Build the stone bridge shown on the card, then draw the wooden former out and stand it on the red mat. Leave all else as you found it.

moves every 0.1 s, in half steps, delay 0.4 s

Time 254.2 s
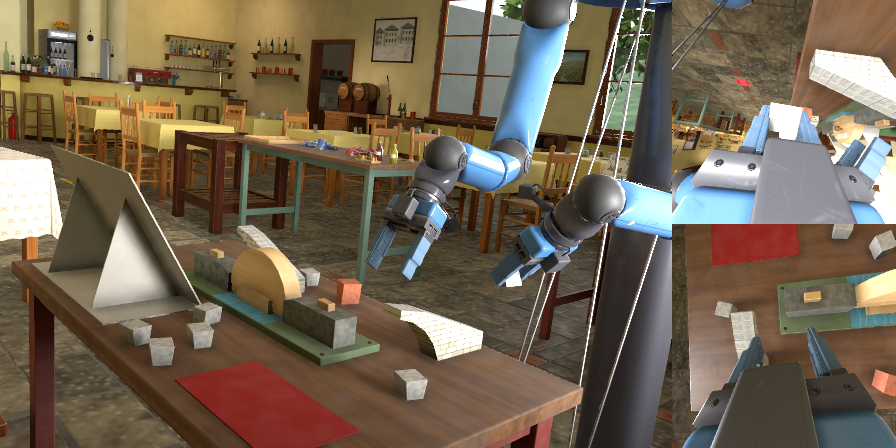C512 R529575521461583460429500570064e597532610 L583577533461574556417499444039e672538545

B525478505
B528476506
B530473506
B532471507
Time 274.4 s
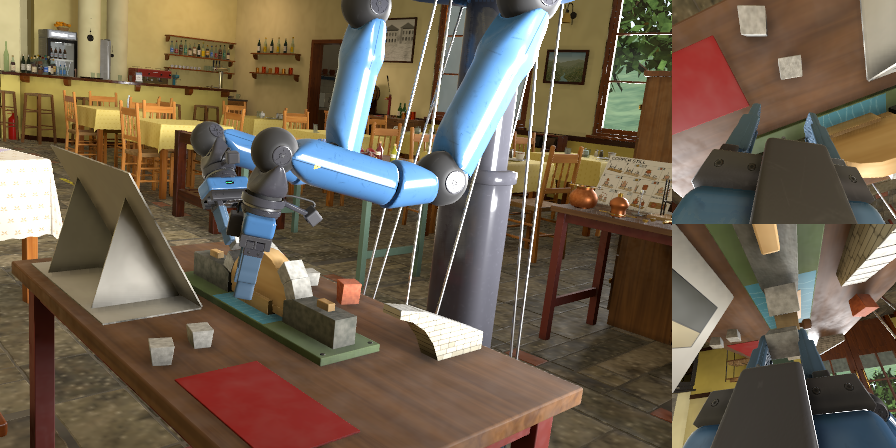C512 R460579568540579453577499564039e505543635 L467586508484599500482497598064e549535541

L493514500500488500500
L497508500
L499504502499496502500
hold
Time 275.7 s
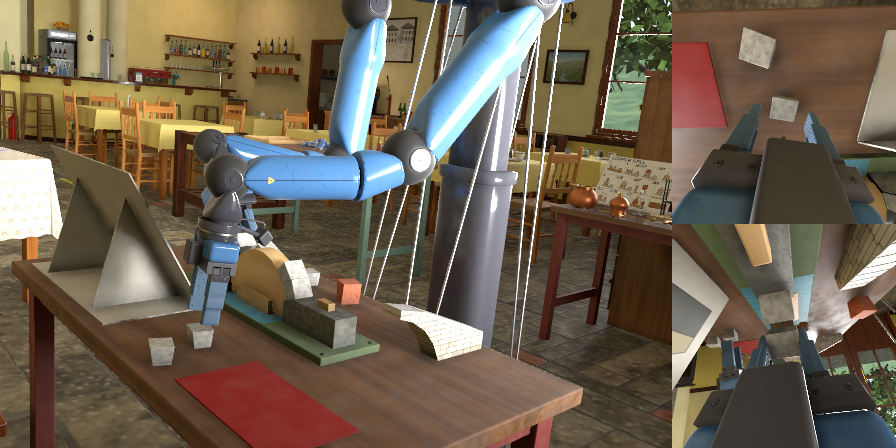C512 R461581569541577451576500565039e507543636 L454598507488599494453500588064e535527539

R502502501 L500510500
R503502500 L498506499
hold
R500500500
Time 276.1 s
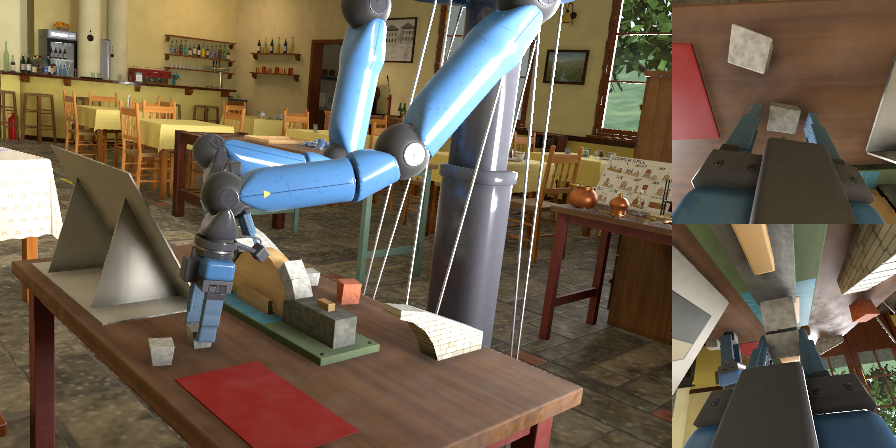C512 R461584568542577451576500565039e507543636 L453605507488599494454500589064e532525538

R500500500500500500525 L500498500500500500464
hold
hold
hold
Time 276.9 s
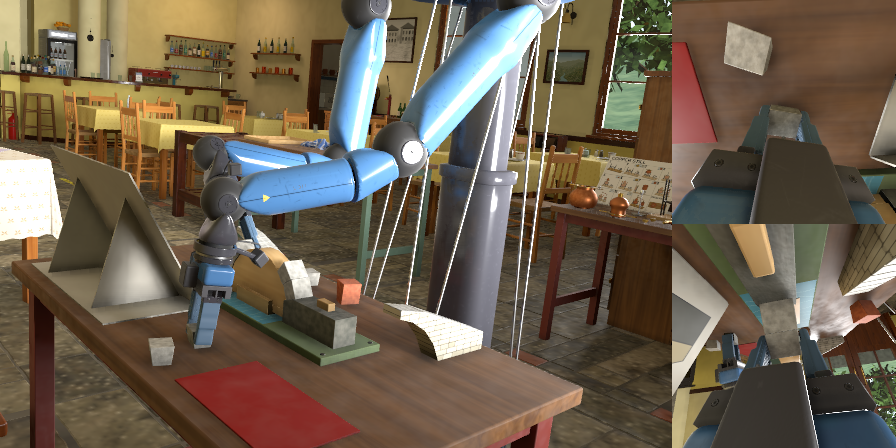C512 R462584568541577451576500565050e507543636 L453607507488599494454500589040e531524538

R493486510 L500490500500502500500
R484474518 L502482501500506500500
R473464527502502504500 L500478503500514500500
R462462539501502508500 L501478506500522500500
R450470553504502515500 L504470515500528503500
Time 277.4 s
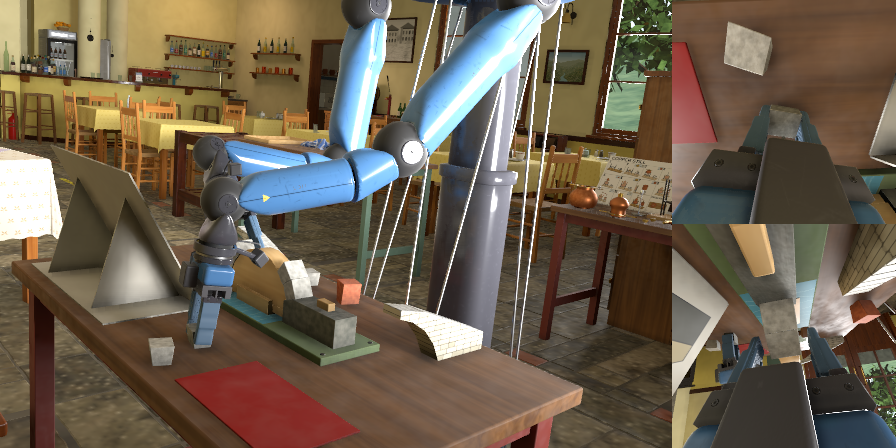C512 R461584569542577451576500565064e507543636 L453607507488599494454500589039e531524538

R441480561506502522500 L508460526505532506500
R438488566510504527500 L514448535509534509500
R439496572512504528500 L520438544512532511500
R445506576516504526500 L530434551513530512500
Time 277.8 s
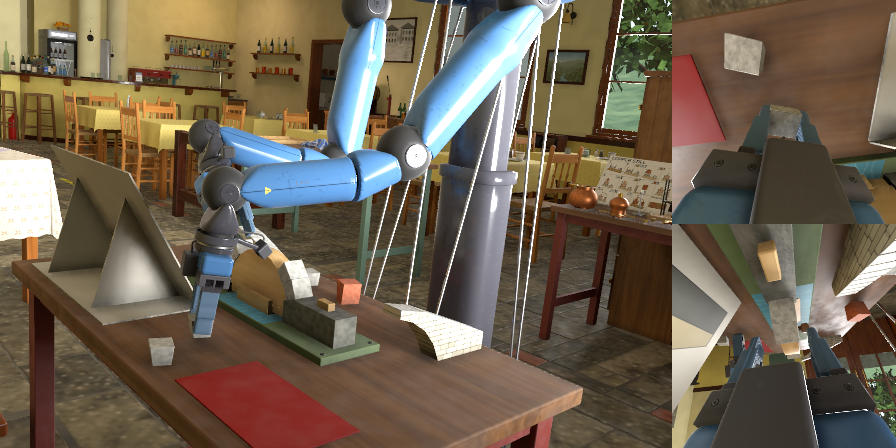C512 R454577576537579451577503564064e505543636 L453602508487599496466500594039e533526538

R452514581519504521500 L536434553515530513500
R462528584521502515500 L539440552515532513500
R472538583523500512500 L541450549512532514500
R483548582524500508500 L542460545509530514500
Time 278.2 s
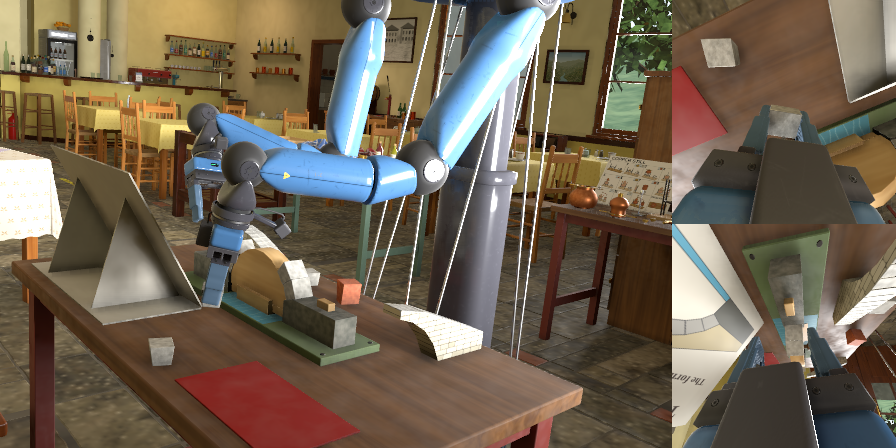C512 R441575591519588457577514562064e504543637 L456589516479598506491492599039e542532541

R494554577525498503500 L541468539508530516500
R501554570524496500500 L539476535508532516500
R504550560522492501500 L535482533508532516500
R506542544514490501500 L532490528507530517500
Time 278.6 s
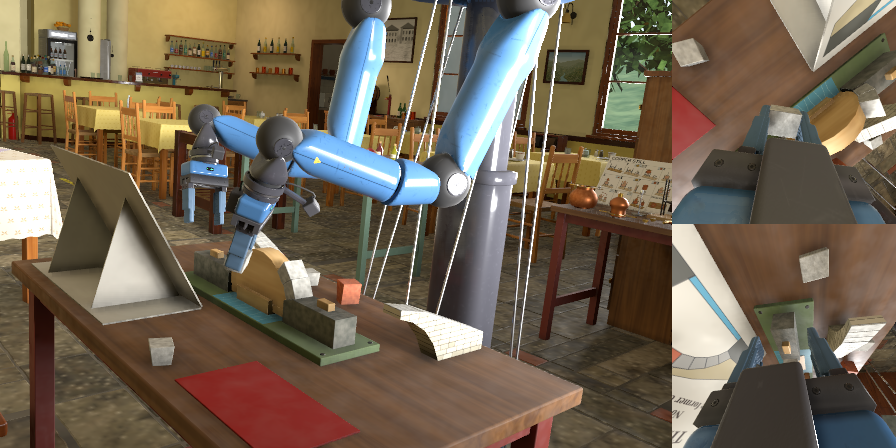C512 R433581609509595471577512563064e504543638 L465577527472594521516483597039e553537545

R505532528510490500500 L530496527506530519500
R504522515504492501500 L527498524505528521500
R503514507502494501500 L525500523504528522500
R503508502 L525502520501528523500
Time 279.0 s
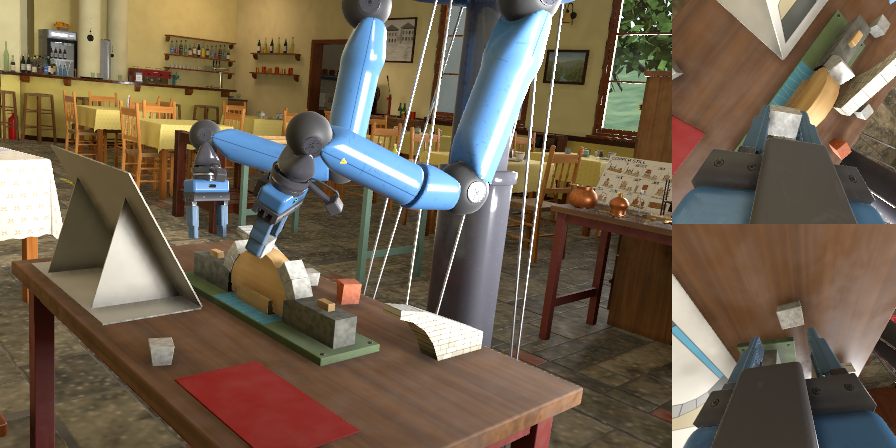C512 R433592624509599487574502567064e506543639 L473572535467588533541482589039e562540548

R502504501500498500500 L520506517499524522500
R500502500500498500500 L515510513500520517500
L511512508498516513500
L506510505497512510500
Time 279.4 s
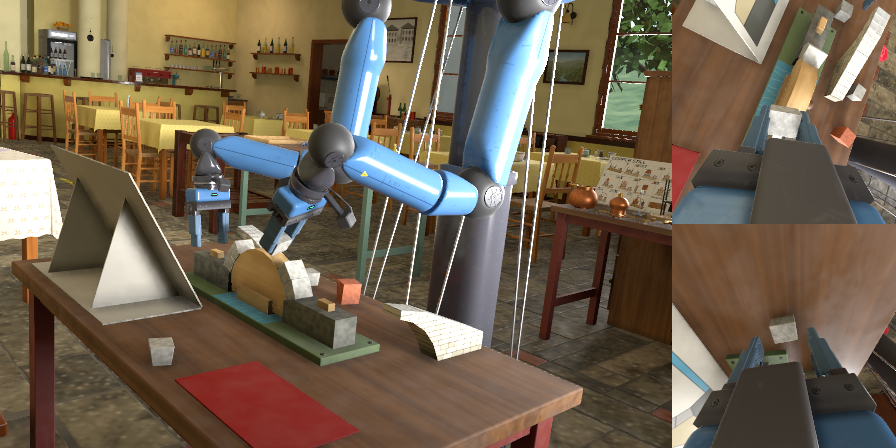C512 R434597627510599490570500571064e507543639 L480572540462581544562488577039e570542551

L503510502498508506500
L502508501498506503500
L501504498
hold
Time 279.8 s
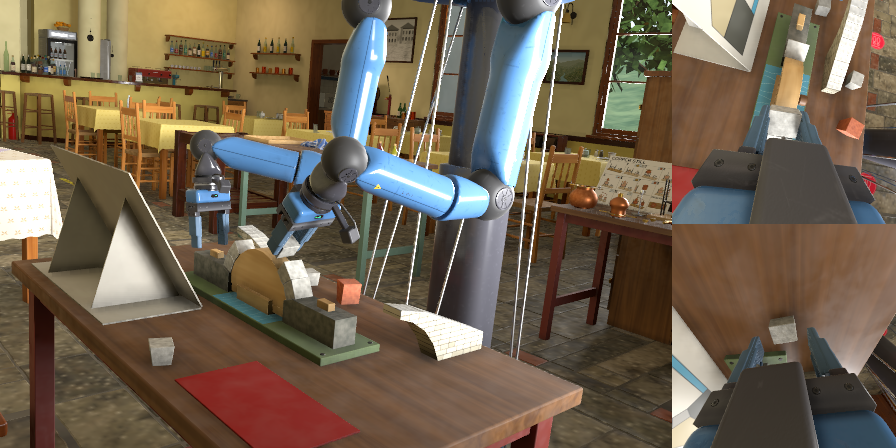C512 R434597627510599490569500572064e507543639 L483574543458577549574497567039e575543553

L500500500
hold
hold
R501514498 L502504501502500501500
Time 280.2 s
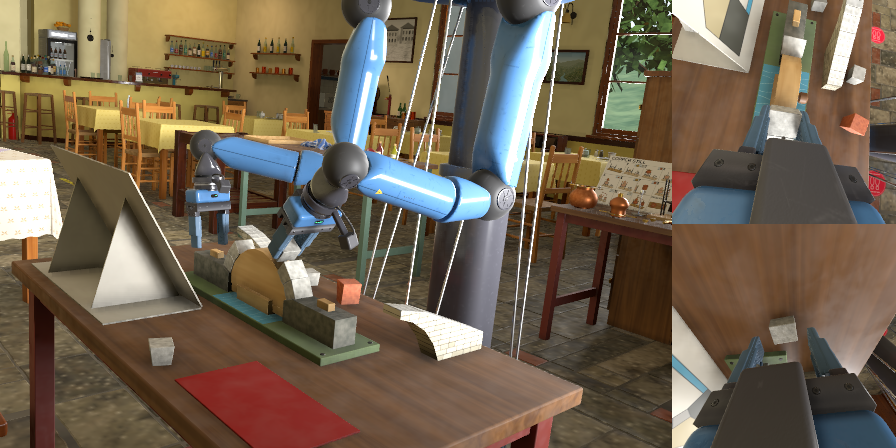C512 R434597626510599490569500572064e507543639 L483576543459576549576500565039e576543553

R504528498 L502508501502500504500
R505532496 L501510498
R504530498 L501508498
R502522497 L501508498
R501516498 L501506498
R501510498 L500504500
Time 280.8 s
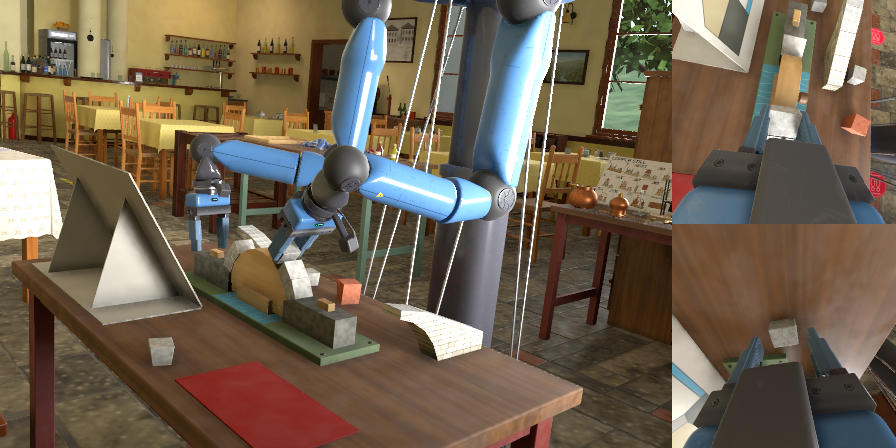C512 R434600626510599490569500572064e508543639 L483577543458575550576500565039e576543554

R500506500 L500504500
hold
R500500500
R502500501500498500464 L502498501500502500525
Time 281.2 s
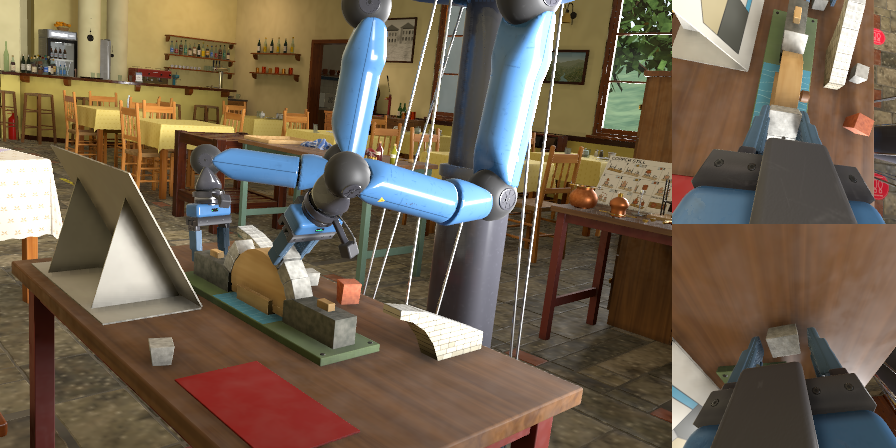C512 R434606626510599490569500572064e508543639 L483579543457575550576500565039e577543554

hold
hold
hold
hold
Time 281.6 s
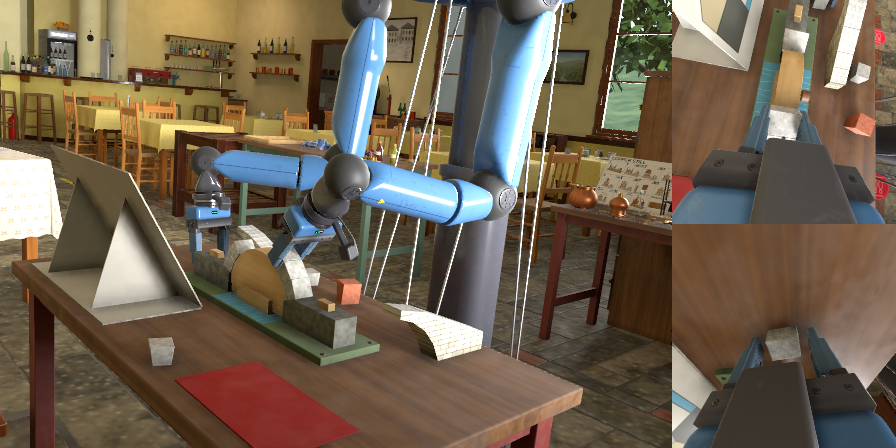C512 R434607626510599490569500572064e508543639 L483579543457575550576500565039e577543554

hold
hold
L500500500
hold
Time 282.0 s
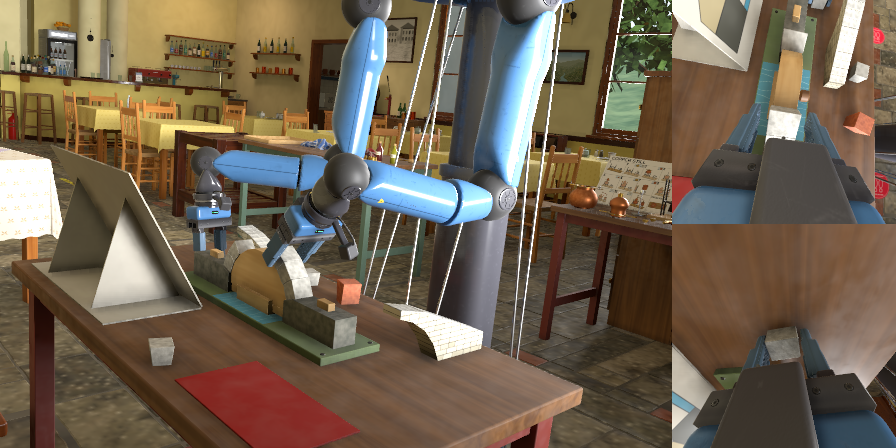C512 R435607626510599490569500573040e508543639 L483579543458575550577500564064e577543554

hold
R498484499500502500500 L508484489
R498464496500504500500 L517470480500498500500
R498444489500508500500 L518470478502494497500
R501432478497512498500 L515474476505490494500
R504430461492512497500 L511482468505482489500
R508436441488510496500 L505490459503474485500
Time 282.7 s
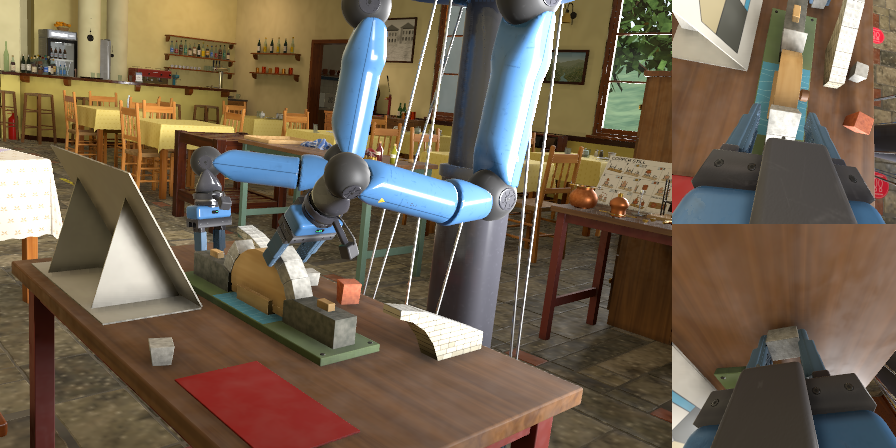C512 R434606626510599490569500572039e508543639 L484578542458575550577500564064e577543554

R511448427485506497500 L497500453501468486500
R516460420484502496500 L495508449499466484500
R521466416482498494500 L493516448496468485500
R524470416480498493500 L488520445494468488500
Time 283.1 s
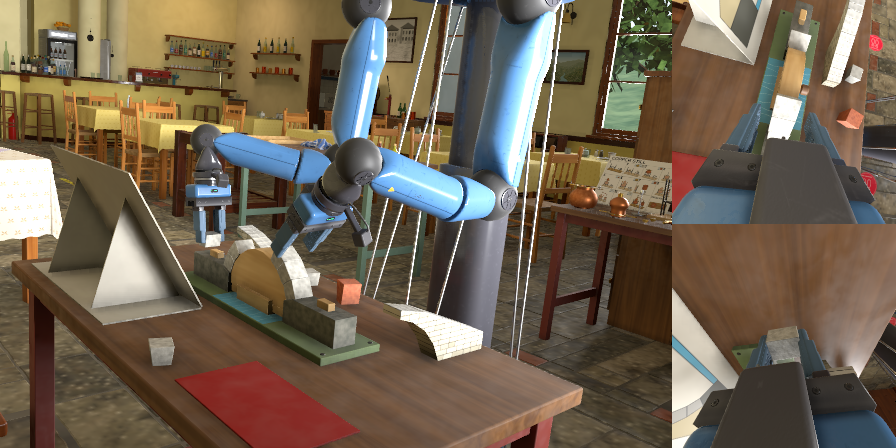C512 R435592621510599487575501567039e507543639 L487573536457576549571495570064e576543553

R530470418480498490500 L483524441494466488500
R536468420481498489500 L478526442494466488500
R539468422482500487500 L470528442493466490500
R545466424483500486500 L462530440491466491500
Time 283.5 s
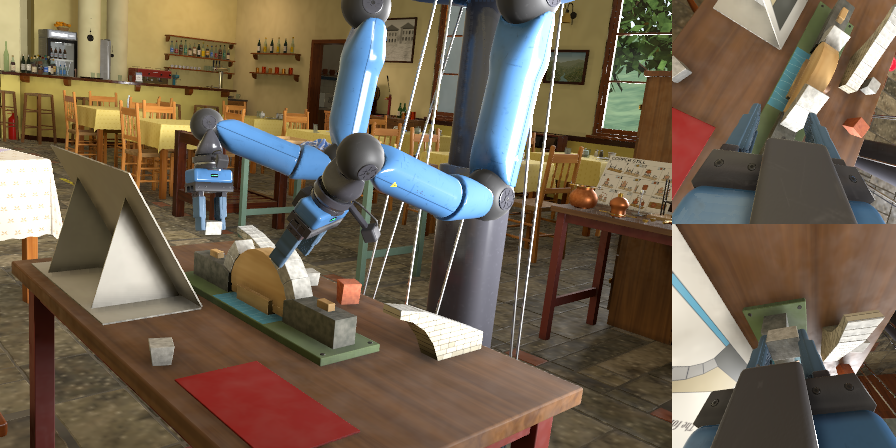C512 R438582603513596476576506565039e506543638 L486574525455581537550488586064e574543551

R550466427484498484500 L452530443491466491500
R554466433486498482500 L444532445490466493500
R554472438487500481500 L431534445489466495500
R554482445488500479500 L421532448490466497500
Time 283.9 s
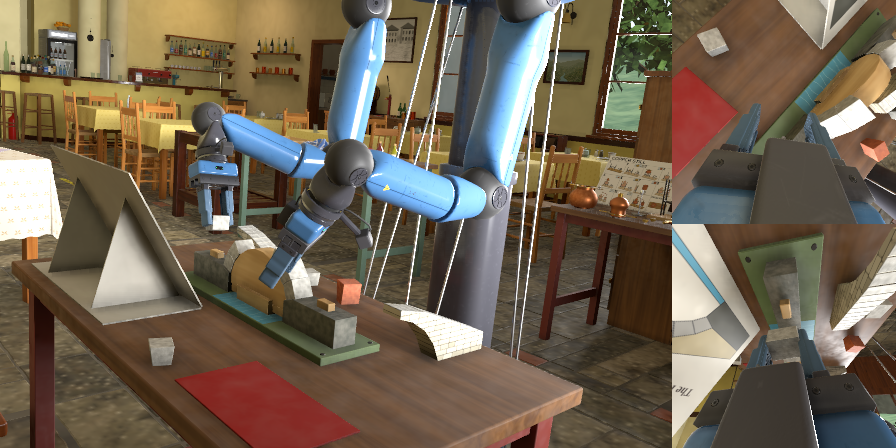C512 R445575586520591463576509564039e505543636 L481580512455587522526489596064e570542547

R546500457491498481500 L417530455490466500500
R534516470493498485500 L419528462490466500500
R522528484 L434522472493472503500
R512532494498500496500 L452514485496478505500
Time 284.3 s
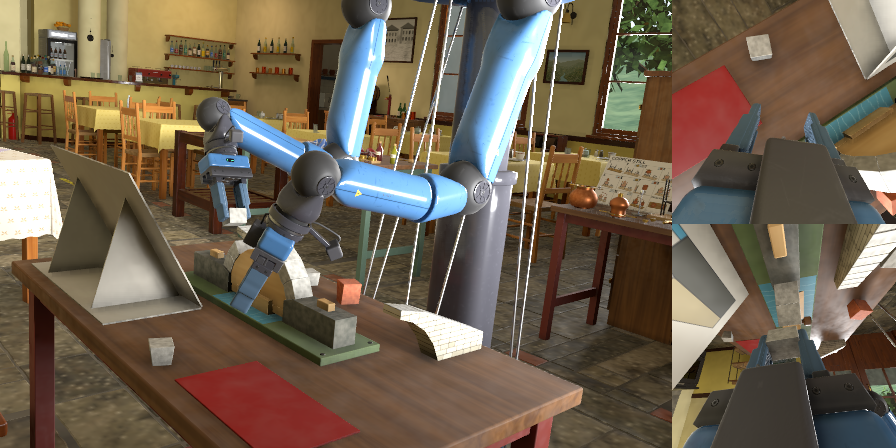C512 R457568571531583455577506564039e505543635 L468587499457590504499495600064e560539542

R507526500 L472510495498484503500
R503516502 L487508498500490503500
R500510503500500500500 L494506498
R500508500 L497502498502498501500
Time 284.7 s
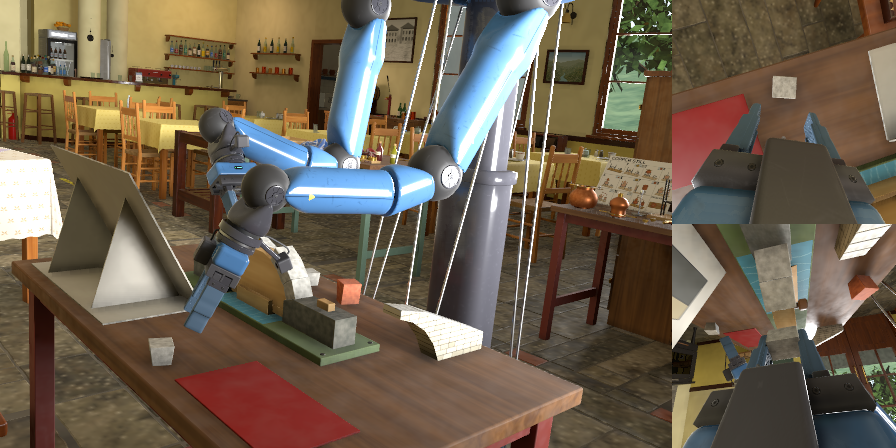C512 R465571563540577451576501565039e506543635 L451594490458590489475501597064e546533536

hold
R500500500
hold
hold
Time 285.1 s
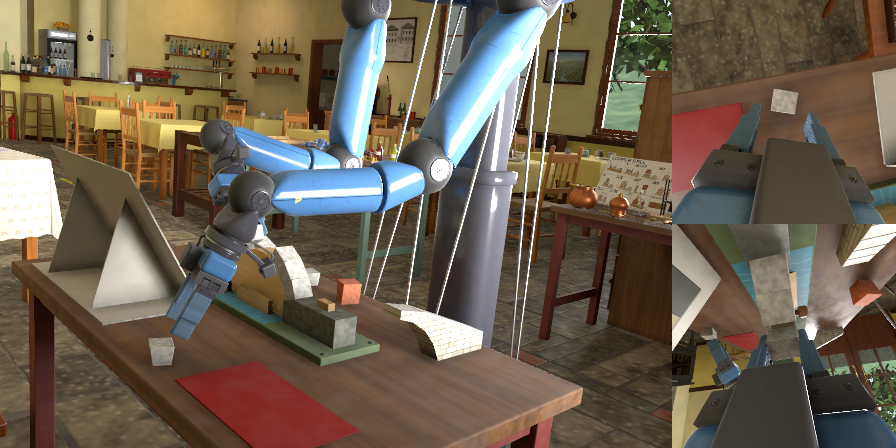C512 R466576564541577451576500565039e507543636 L447596489457589485467500594064e542531535

hold
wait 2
L502500501
hold
hold
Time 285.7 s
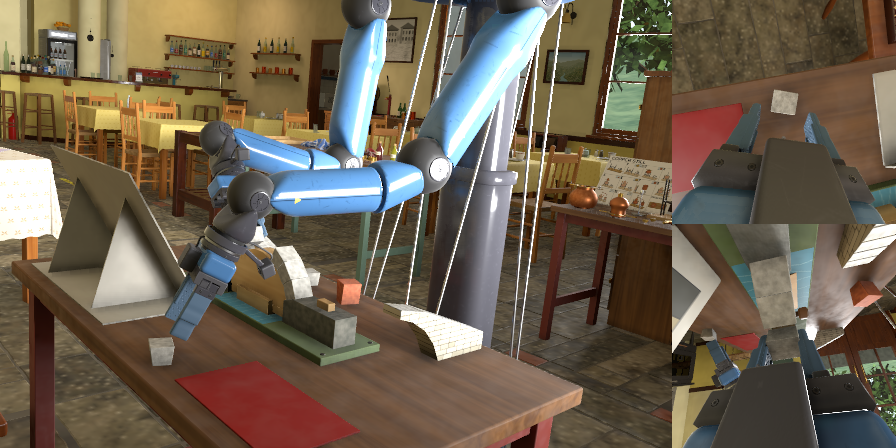C512 R466576563541577451576500565039e507543636 L447596489457589485467500594064e542530535

hold
R499504502 L492514497500498500500
R499510502502500501500 L486528495
R497512500 L484532496
R499510502 L484530496
R499506502 L488524496
R499504502 L492516497
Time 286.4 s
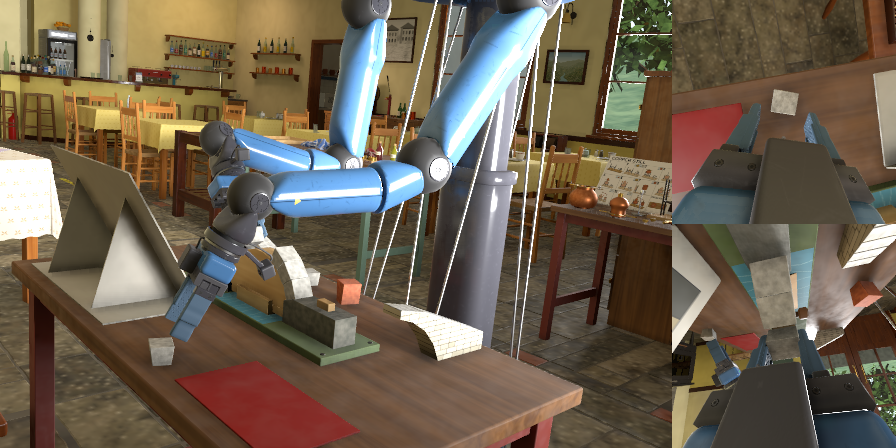C512 R466577564541577451576500565039e507543636 L447597489457589485466500594064e541530535

R500504500 L494510498
L496508499
R502502501
hold
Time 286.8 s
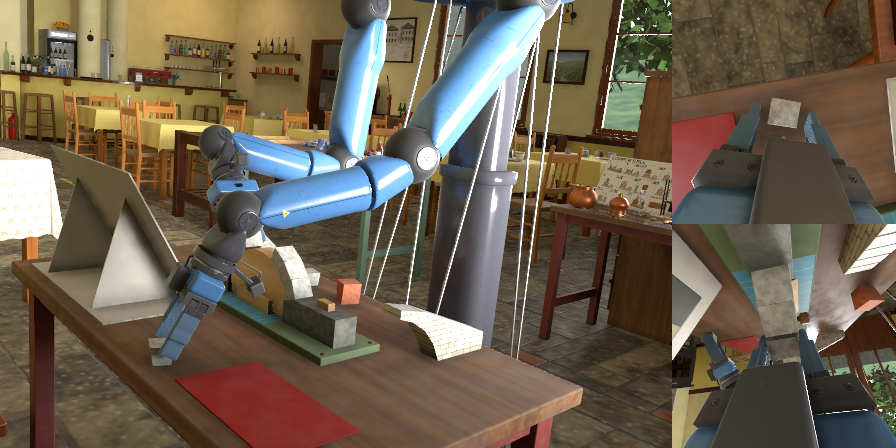C512 R465579564541577452576500565039e507543636 L443604488457589485466500594064e535526532

hold
R500498500500500500525 L503498500500500500464
hold
L500500500
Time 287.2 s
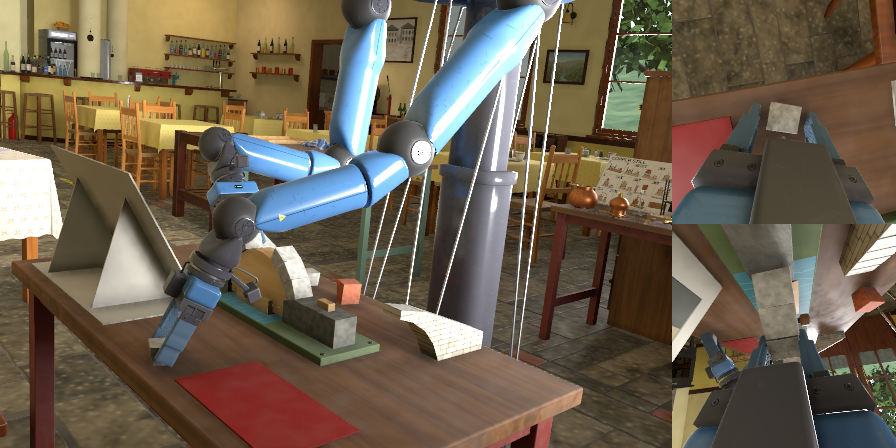C512 R465580564541577452576500565039e508543636 L442606487457589485466500594064e533524531

hold
hold
hold
hold
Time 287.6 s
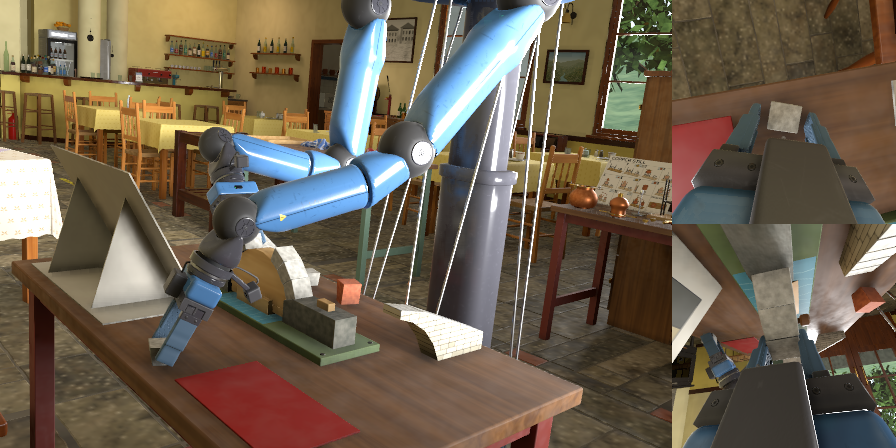C512 R465580564541577452576500565039e507543636 L442606487457589485466500594059e533524531

hold
R493484510 L502486501498502499500
R486470519 L499470504498506499500
R485470521498496503500 L500460517498512496500
R488476521497490508500 L502452531496518495500
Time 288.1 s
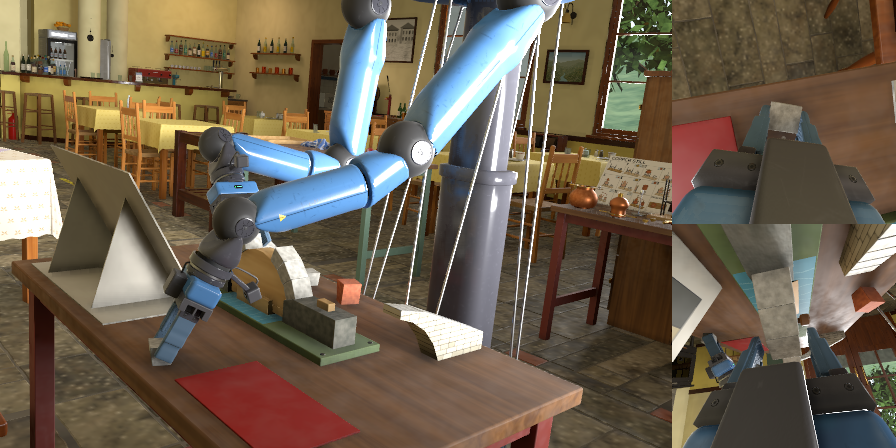C512 R465580564541577452576500565064e507543636 L442606487457589485466500594039e533524531

R492482524495484514500 L506448546497524493500
R495488534495480521500 L509444556499526492500
R501496543498478526500 L514446562501526491500
R505500548499478529500 L522448565501528491500
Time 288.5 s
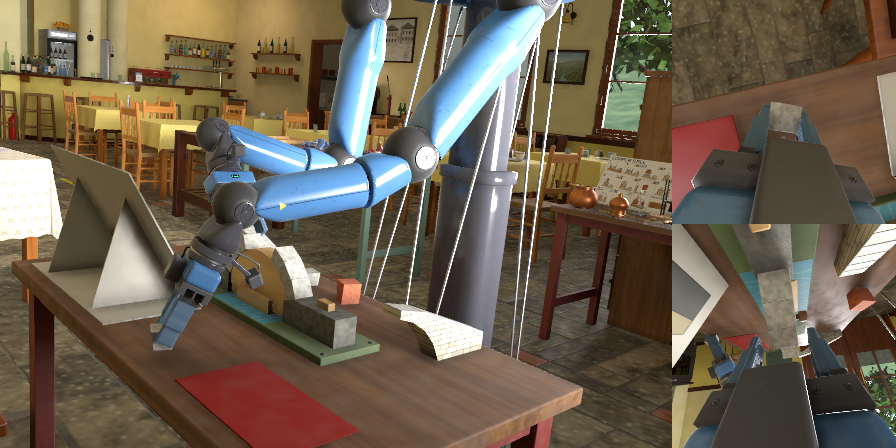C512 R462574567540578452575502566064e507543636 L442599490458590486472502596039e535526533

R507502552501478530500 L525450568500528493500
R512504555506478529500 L525454568500528493500
R520510551509478529500 L530458568501528491500
R527514544510476527500 L531462569501528491500
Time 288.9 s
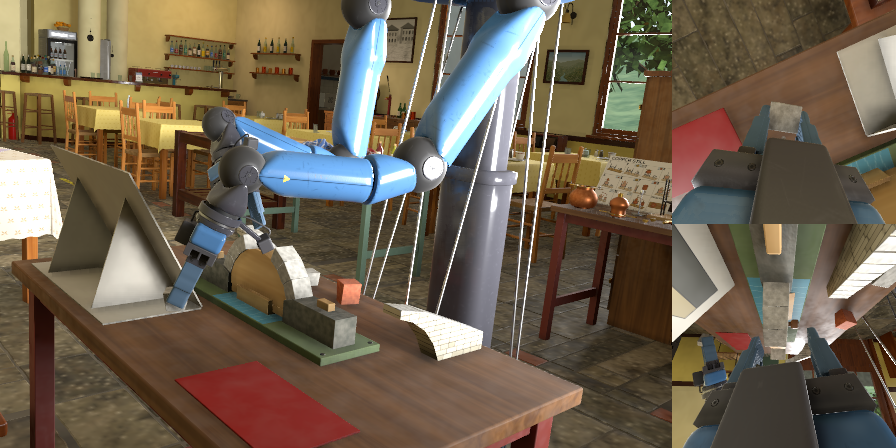C512 R462572575534583455562516577064e509543638 L445588502462592493492504600039e540530538

R538518537511472523500 L530468571501528491500
R544524532513472519500 L531472569501528491500
R549528528514472518500 L529476570500528493500
R552532523514470515500 L529482570500528493500
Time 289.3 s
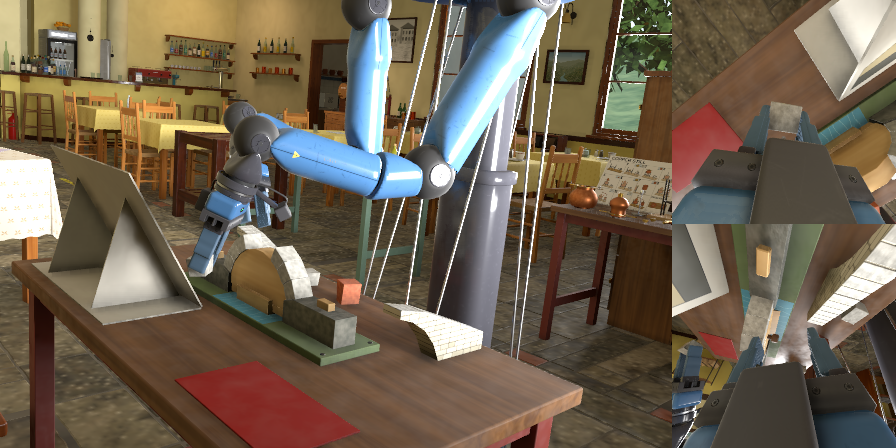C512 R465574587521591464544524587064e519543643 L451578517466594501513504599039e545534543

R554534521513468512500 L527488569500528490500
R552536523513468512500 L525490568500528490500
R547536524513468512500 L525494565500528493500
R544534524512468511500 L526496560500528493500
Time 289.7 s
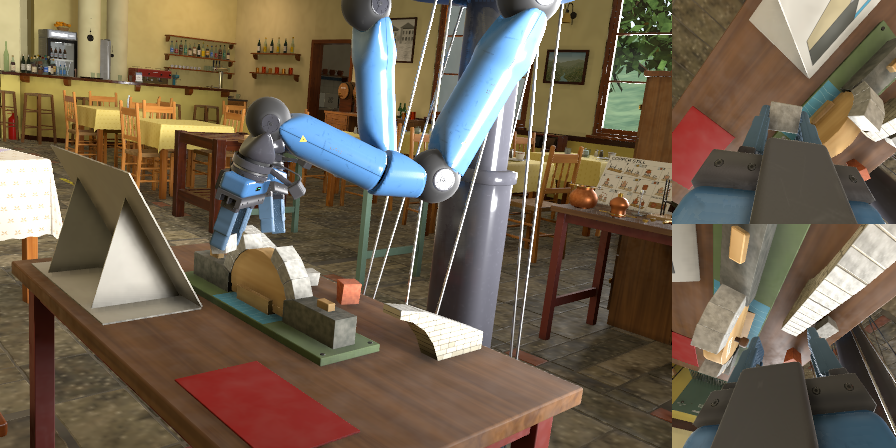C512 R475580594514596477520520596064e530541651 L458572533473596507534503594039e548536548

R537530524509466511500 L525498555499528494500
R530528524507466510500 L522500548500528497500
R524526522509466509500 L518504537500524497500
R519524521507466507500 L511506525500520497500
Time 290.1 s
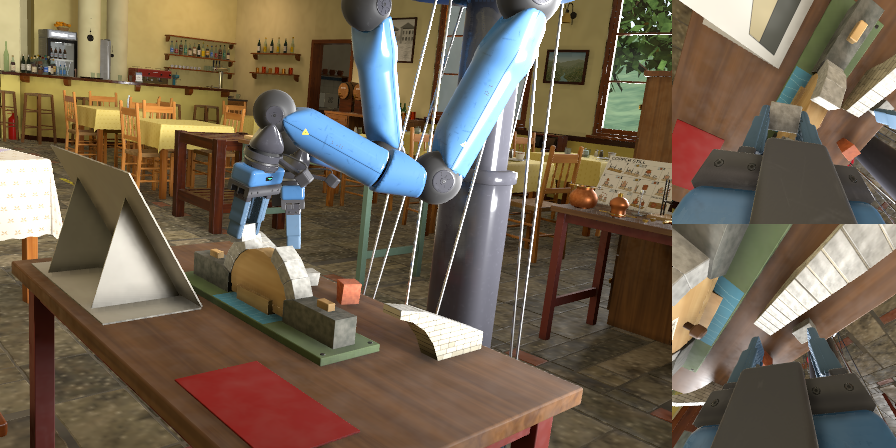C512 R486588599509599490494510599064e535538662 L464570547481597512554500584039e550537552

R511520515504472505500 L507506515498516499500
R506516509502478504500 L504506508500512500500
R502510504500482503500 L502504504500508500500
R503508502500488500500 L502502501500506500500
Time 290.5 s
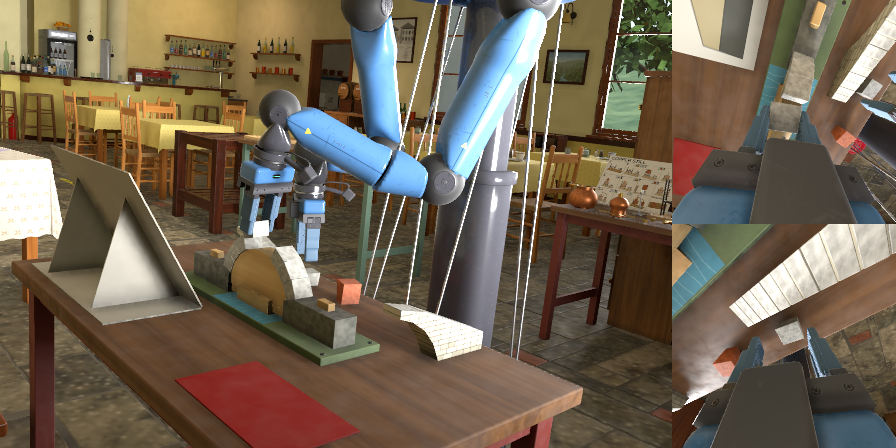C512 R492594604502600498467502594064e535535671 L468570557486598514569500572039e552538555

R502506501500494500500 L502500501500504500500
R502502501500496500500 L500502500
L499500502499502502500
R500500500
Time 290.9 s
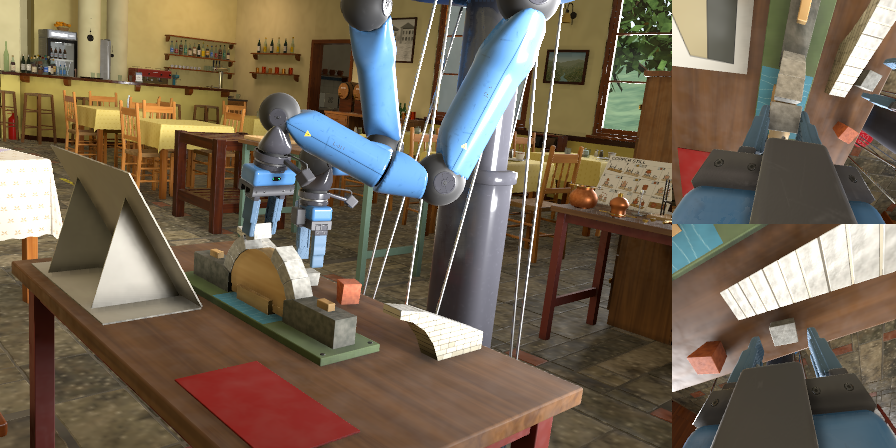C512 R493597606500600500452500588064e534534675 L469572559488598515575500566039e552538555

L500498500500500500500
L501500498
R500502500
R500518500 L500508500502500501500
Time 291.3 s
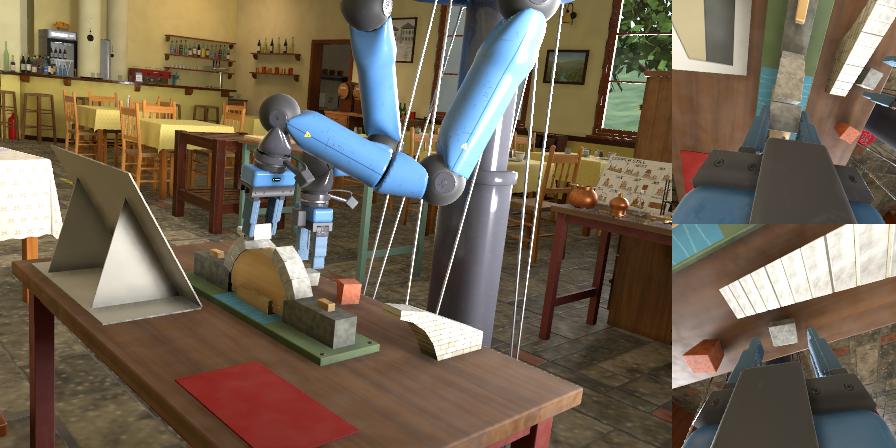C512 R493598606500600500450500586064e534534675 L469572559487598514576500565039e553538555

R501534498 L500514503503500502500
R501536498 L500514503
R500528500 L500512500
R500518500 L500510500
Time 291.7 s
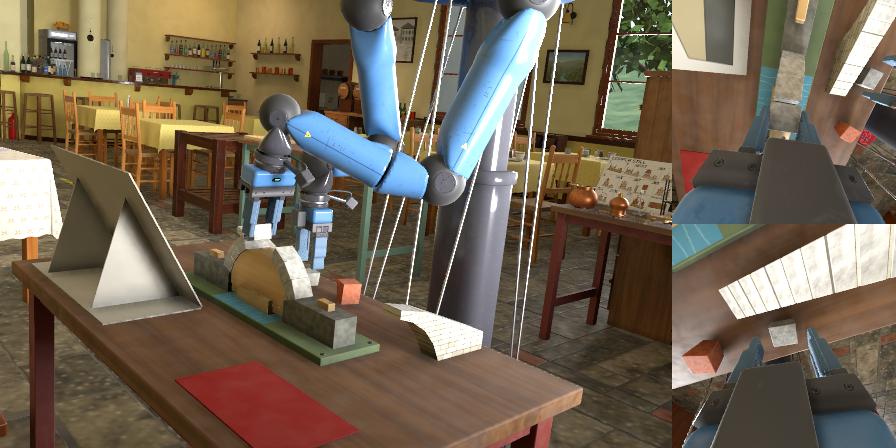C512 R493599606500600500450500587064e534534675 L469572559487598515576500565039e553538555

R500512500 L500506500
hold
hold
R500500500500500500464 L500500500500500500525
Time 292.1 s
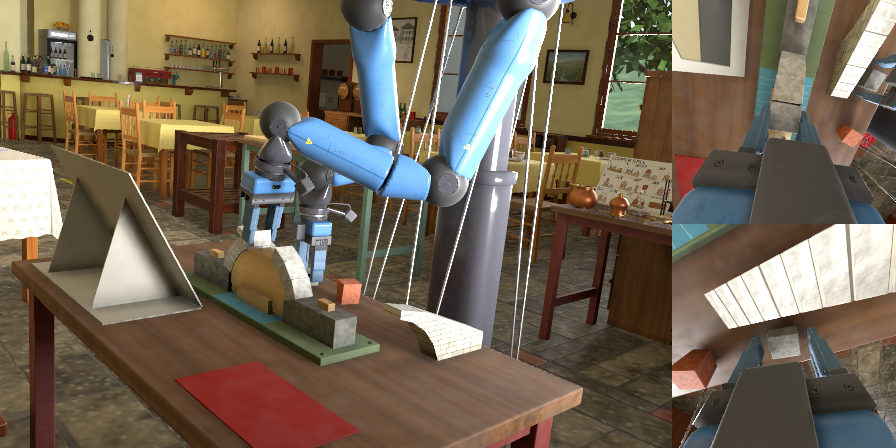C512 R494606606500600500450500587064e534534674 L469576559487598516576500565039e554539555

hold
hold
hold
hold
hold
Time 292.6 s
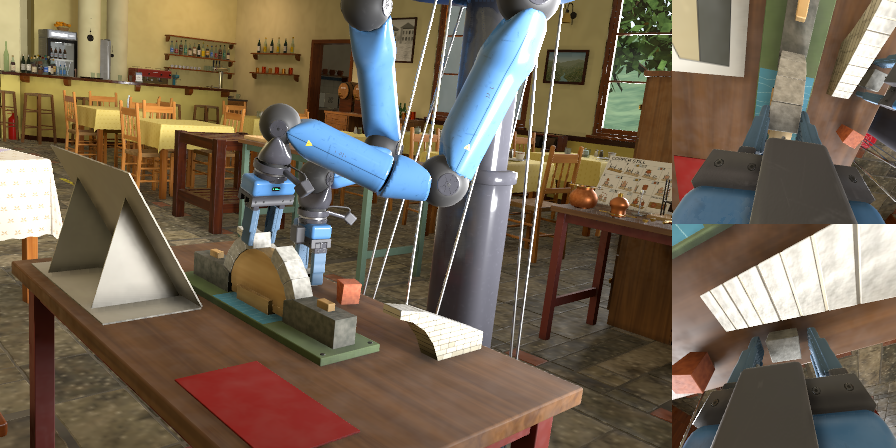C512 R493607606500600500450500587064e534535674 L469576559487598516576500565039e554539555

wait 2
R500494500 L500494500
R500480500e500482500 L500482500e500482500
R500464500e498464499 L500466500e500464500
R500454500e500456500 L502454501e500456500
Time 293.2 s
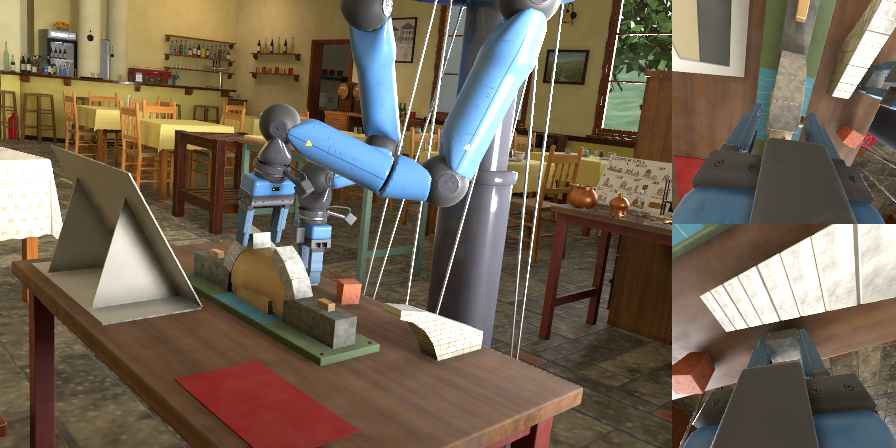C512 R493607606500600500450500587039e534535674 L469576559487598516576500565064e554539555

R502450501e500458500 L502450501e498458499
R502452501e499460502 L500452500e497458500
R500462500e498460499 L500462500e500460500
R500478500e497466498 L500478500e503466500
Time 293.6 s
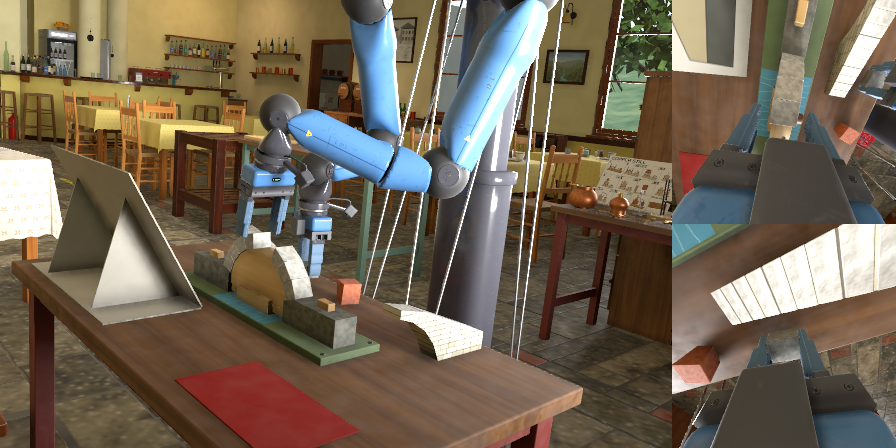C512 R493601606500600500450500587039e534531674 L469571559487598516576500565064e554535555

hold
hold
hold
hold
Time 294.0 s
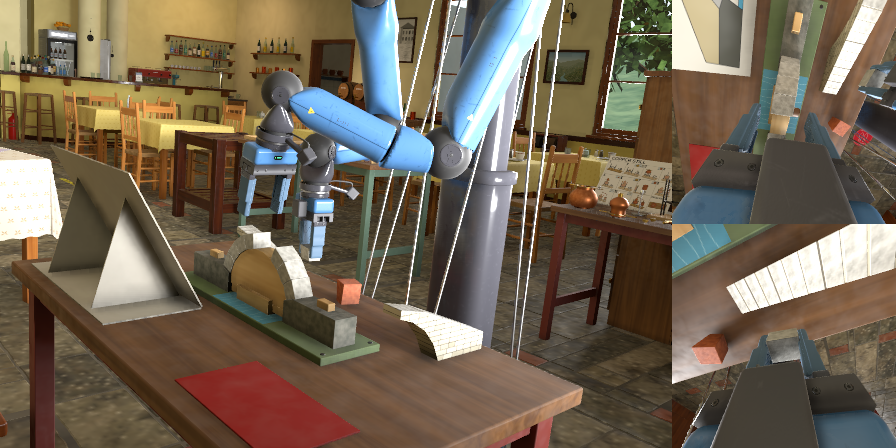C512 R493592606500600500450500587039e534521674 L469561559487598516576500565064e554526555

R500498500
L510496500502502501500
L530492499504504501500
R500494497500502500500 L556496504507508500500
R498484496502510501500 L582506510510514503500
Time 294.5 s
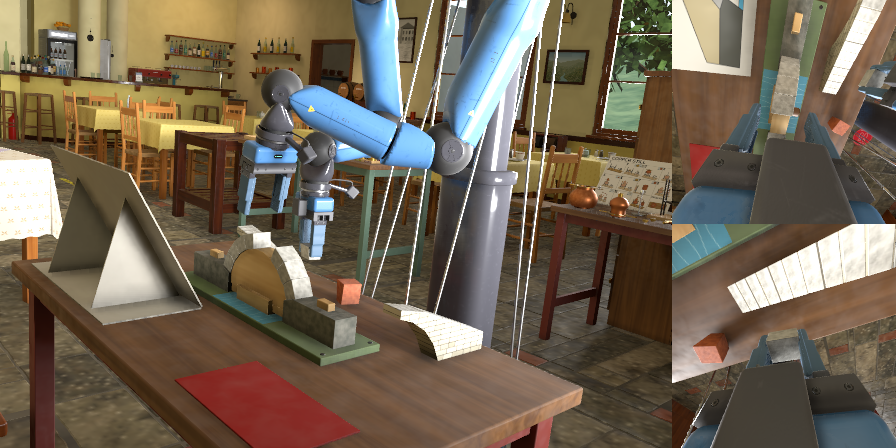C512 R494592606500600500450500587039e534519674 L469561559487598516576500565064e554524555

R494472488500520503500 L597522516514518505500
R487460473502528504500 L600536523515520506500
R480450459503532507500 L592550527514518505500
R474446447501534508500 L581562528513516507500
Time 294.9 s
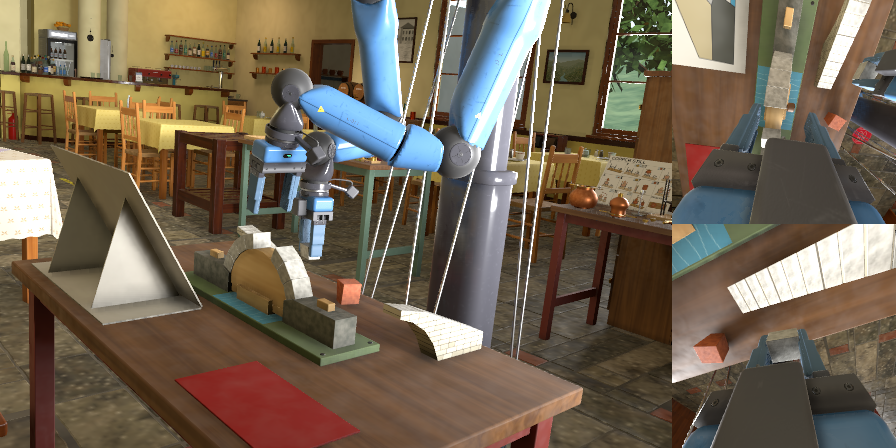C512 R493592606500600500450500587039e534519674 L476560559487597519578498562064e560525555

R473446439501534508500 L572570530513516507500
R473446431501534508500 L569574530511514508500
R477450429500534510500 L562570527509512509500
R480456429499534512500 L548558522505508506500
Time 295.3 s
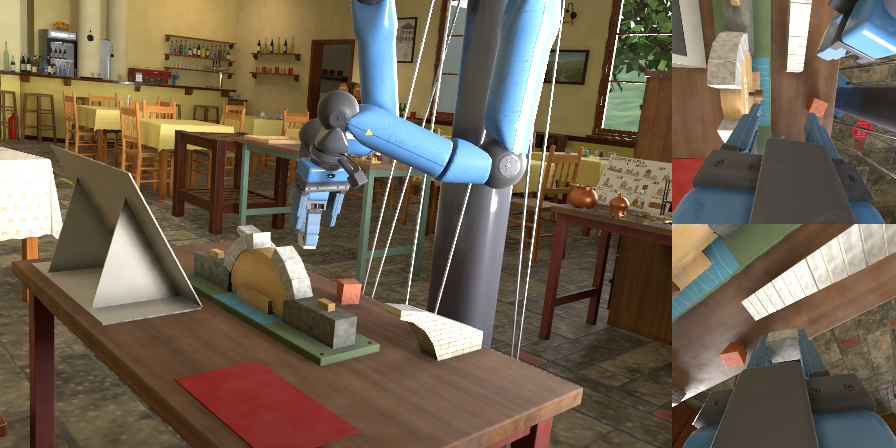C512 R491583600497600501468498595039e529522670 L497568564486594531586496550064e582528557

R478464428497534510500 L534544517504506505500
R478470425496534509500 L521530512502506504500
R477474422494534508500 L509520509
R477476419494534508500 L503512507500502500500
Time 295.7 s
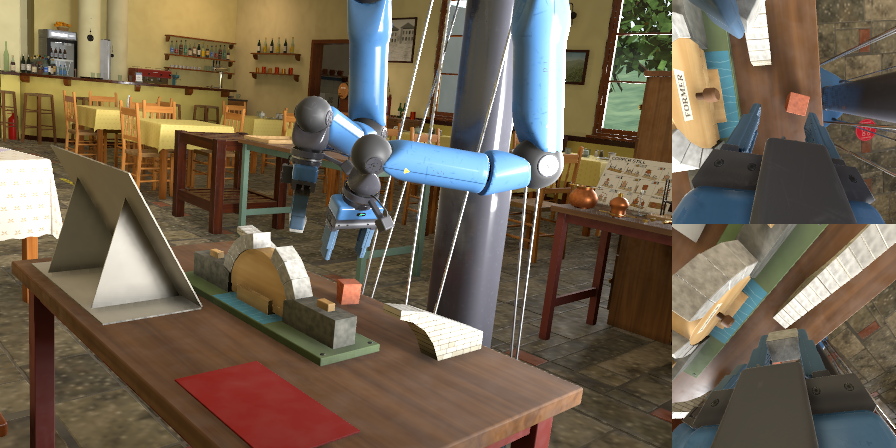C512 R485572586490599503495496600039e520527657 L512584570485590540592498540064e600527560

R477480419494534508500 L502506504500502500500
R480484422494534508500
R486490433497534508500
R493500445498534506500
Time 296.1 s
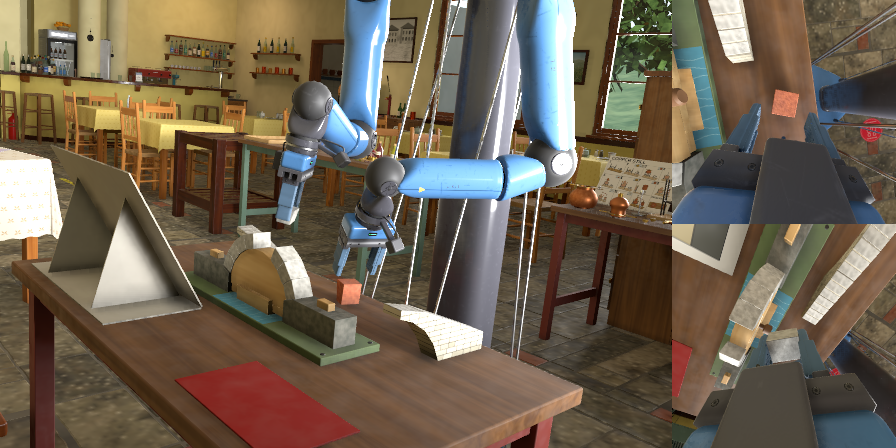C512 R480565569484599504521499598039e513528640 L517591574484589543593500537064e604526561

R498512462500534503500
R505526476503534502500
R509532491506532502500
R510534503507526500500
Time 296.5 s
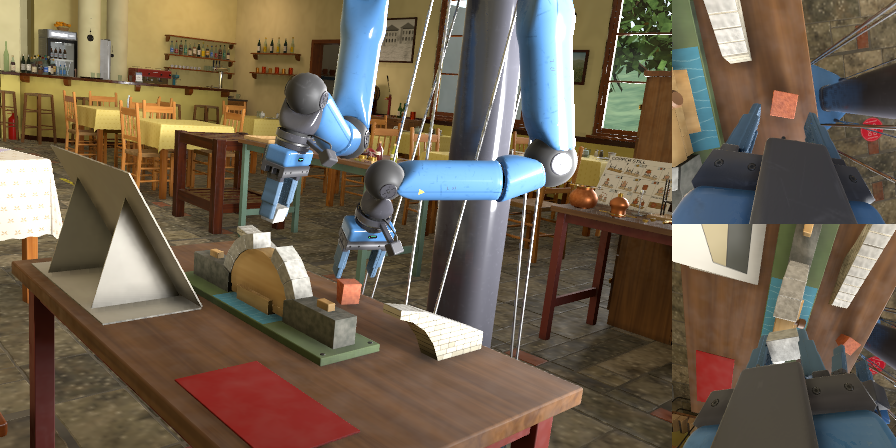C512 R476562552479598507547504588039e509526622 L517592574484589543593500536064e604526561

R510530507506518499500
R509522509503512500500
R507514507503508500500
R505510506
